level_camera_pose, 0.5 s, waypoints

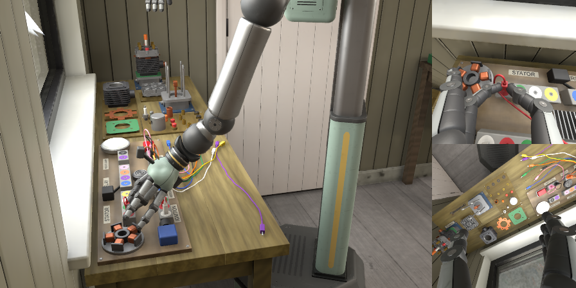R -188 232 1642, 0 100 0, -24 0 -97, 126, tips 0 -75 145, 23 74 147, 0 74 147, -23 74 147. L -217 618 969, -73 65 -22, -27 3 96, 5, tips 0 13 143, 23 -83 143, 0 -10 145, -23 -77 146. Base. Camera 686, 0 43 90, 100 1 0
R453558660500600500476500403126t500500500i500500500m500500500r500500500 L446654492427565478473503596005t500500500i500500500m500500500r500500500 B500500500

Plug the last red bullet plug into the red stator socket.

L446659492428565478474504596000t500477488i500495496m500534478r500501500
